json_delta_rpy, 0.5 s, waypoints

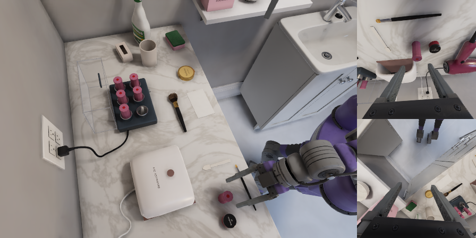R 477 -111 324, 0 0 -100, 0 100 0, 80. L 336 421 105, 46 46 -76, -71 70 -1, 62. Camera 478 592 724, 16 -43 -89, -89 -46 6

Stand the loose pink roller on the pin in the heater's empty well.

{"right": {"position": {"x": 0.2, "y": 0.3, "z": -0.2}}, "left": {"position": {"x": -3.6, "y": 1.6, "z": -7.6}, "rotation": {"roll": -0.1, "pitch": 0.2, "yaw": 0.2}}}
